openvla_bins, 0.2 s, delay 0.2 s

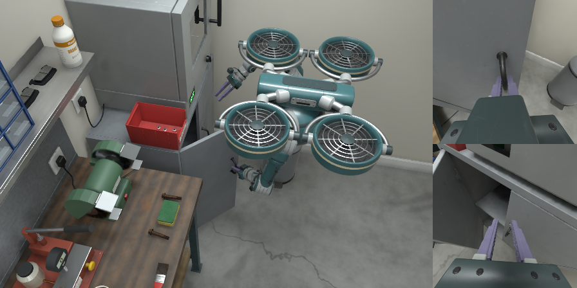R 11 -249 1958, -69 64 33, -38 -71 59, 29. L 102 128 2045, -44 -18 88, 85 -41 34, 11. Camera 2219, 0 -64 -77

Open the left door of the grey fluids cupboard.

110 142 106 138 130 128 93 136 145 114 126 133 133 0
